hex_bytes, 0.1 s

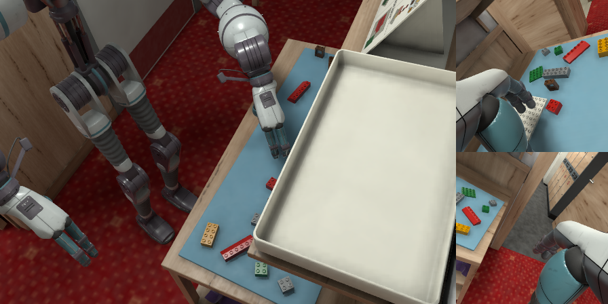R -463 848 413, 1 100 0, 79 -1 -61, 119, tips 21 -14 152, 30 130 154, 6 130 155. L 10 979 750, 8 100 -4, -33 7 94, 87, tips 22 -3 153, 33 -109 155, 9 -112 154. Base. Camera 1096, -10 80 59, 99 12 0

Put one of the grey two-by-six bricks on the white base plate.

80080080080080080000080080080080080080080080080084372E83382E7D08CF6E48007DC800801834804800829800800800800
